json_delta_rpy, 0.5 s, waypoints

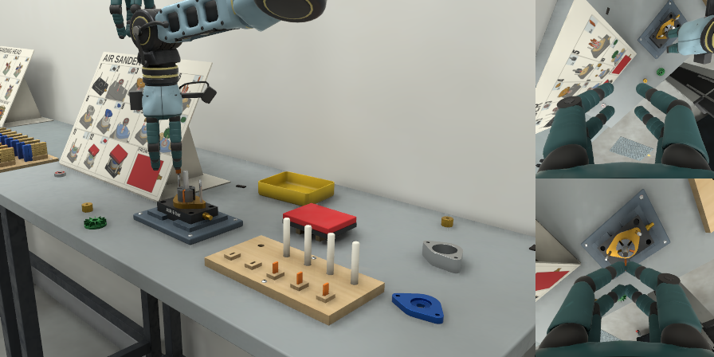R 309 21 998, 1 0 -100, -58 -81 0, 0, tips 19 -6 131, 19 8 130, -19 6 131, -19 -5 131. L 372 191 1212, 0 0 -100, -76 -65 0, 28, tips 18 22 131, 19 -22 131, -19 -22 131, -19 22 131. Base. Camera -238 -785 1258, 67 68 -29, 71 -70 -1

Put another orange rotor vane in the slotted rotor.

{"right": {"position": {"x": -0.3, "y": -1.4, "z": -1.1}, "rotation": {"roll": 0.0, "pitch": -0.1, "yaw": 0.1}, "thumb": {"thumb_x": 0.0, "thumb_y": 9.9, "thumb_z": -5.1}, "index": {"index_x": 0.0, "index_y": -15.7, "index_z": -7.0}, "middle": {"middle_x": 0.0, "middle_y": -14.7, "middle_z": -8.1}, "ring": {"ring_x": 0.0, "ring_y": 14.7, "ring_z": -8.1}}, "left": {"position": {"x": 0.0, "y": 0.4, "z": -0.1}, "thumb": {"thumb_x": 0.0, "thumb_y": -0.6, "thumb_z": -0.5}, "index": {"index_x": 0.0, "index_y": 0.4, "index_z": -0.6}, "middle": {"middle_x": 0.0, "middle_y": -0.2, "middle_z": -0.2}, "ring": {"ring_x": 0.0, "ring_y": 0.2, "ring_z": -0.2}}, "base": {"forward": -0.1, "left": 0.0, "turn_left": 0.0}}
